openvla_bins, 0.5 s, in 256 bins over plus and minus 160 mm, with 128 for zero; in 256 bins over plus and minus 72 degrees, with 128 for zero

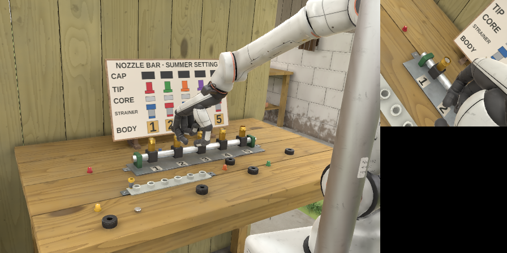R 5 62 1066, 1 97 26, -79 -15 59, 11, tips 24 43 155, 25 90 157, 9 62 105, -14 57 94, -31 55 84. Base. Camera 467, 5 -96 -29

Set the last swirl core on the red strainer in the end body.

82 164 56 128 119 125 21 128 128 128 128 128 128 128 128 128 128 128 128 128 128 128 128 128 128
